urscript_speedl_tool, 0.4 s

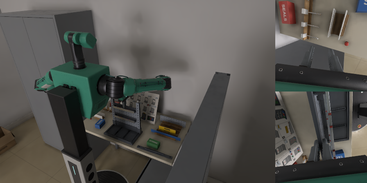R -149 882 1363, 0 100 2, -49 1 -87, 8. L -492 964 1594, 18 94 30, -47 35 -81, 36. Base. Camera 1149, -2 48 88, 100 4 0

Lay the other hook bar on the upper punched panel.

speedl(in_tool([0.000, 0.000, 0.000, 0.00, 0.00, 0.00]), a=5) # right
rq_move(209) # right
speedl(in_tool([0.000, 0.000, 0.000, 0.00, 0.00, 0.00]), a=5) # left
rq_move(172) # left
set_base([0.000, 0.000, 0.000])
